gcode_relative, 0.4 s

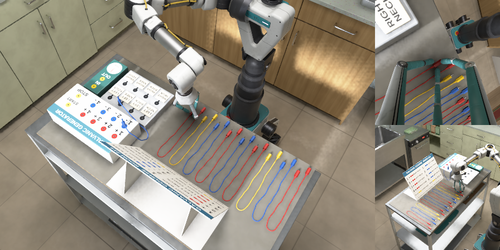R 458 -21 27, -26 -3 -97, -58 81 13, 22, tips 0 -18 200, 15 9 200, -16 9 199. Base. Camera 1078 501 1157, -41 -36 -84, -67 74 1

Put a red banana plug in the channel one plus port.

G91 G1 X-4.5 Y-0.9 Z-1.9 A0.0 B0.0 C0.0 S22.4
